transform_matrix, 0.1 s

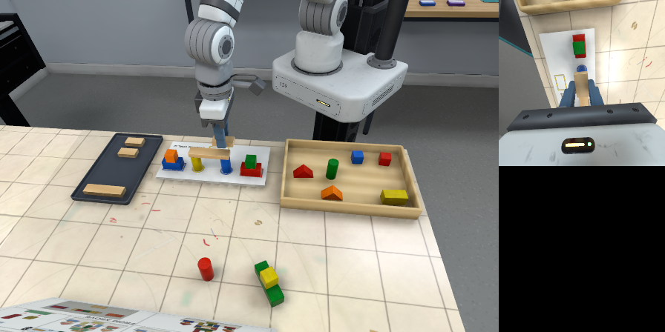R 529 83 119, 0 -1 -100, 80 61 -1, 24. Base. Camera 847 526 566, -47 -53 -71, -72 70 -4
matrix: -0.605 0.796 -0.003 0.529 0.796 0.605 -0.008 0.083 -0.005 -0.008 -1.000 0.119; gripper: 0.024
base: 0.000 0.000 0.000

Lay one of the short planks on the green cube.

matrix: -0.605 0.796 -0.007 0.504 0.796 0.605 -0.003 0.115 0.002 -0.008 -1.000 0.113; gripper: 0.000
